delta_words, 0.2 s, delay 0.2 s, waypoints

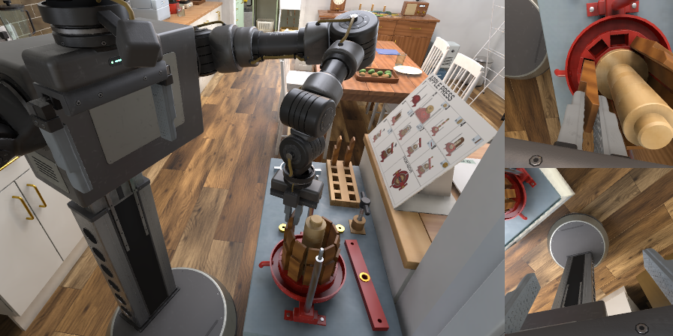R -139 186 279, 0 100 0, -53 0 -85, 110. L 108 529 505, 0 100 0, 90 0 -43, 11. Base. Camera 1502, 1 60 80, 100 -1 0

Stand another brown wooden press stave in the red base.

R down 1 away 1 L down 12 tipaway 0 close 11 B500500500
